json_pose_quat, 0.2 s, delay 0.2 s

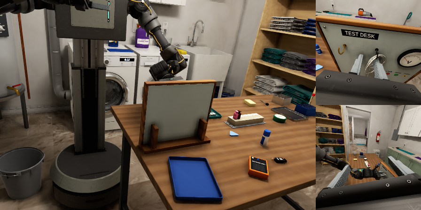R 401 16 492, 28 96 -7, 91 -24 32, 110. L 676 273 172, 95 11 -31, 7 -99 -13, 31. Base. Camera 1404 -160 493, -84 38 -39, 37 92 11
{"right": {"position": [0.401, 0.016, 0.492], "rotation": [0.313, -0.505, -0.529, -0.606], "gripper": 0.110}, "left": {"position": [0.676, 0.273, 0.172], "rotation": [0.074, -0.809, 0.008, -0.584], "gripper": 0.031}, "base": [0.000, 0.000, 0.000]}

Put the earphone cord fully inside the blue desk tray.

{}
